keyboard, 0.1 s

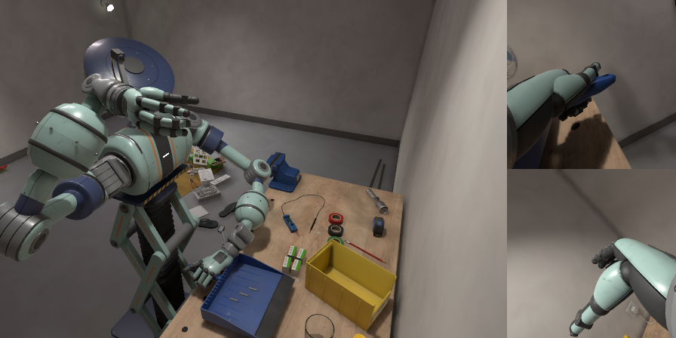R -119 211 574, 99 11 1, 2 -11 -99, 96, tips 15 -12 123, 21 106 124, 4 106 125, -13 107 122. L -181 901 754, -45 86 -25, 43 45 78, 0, tips 64 -97 78, 22 -53 85, 5 -48 77, -12 -51 80. Camera 920, 0 51 86, 100 0 0

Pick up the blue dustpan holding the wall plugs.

L> d3 r14 s2 k2 l3
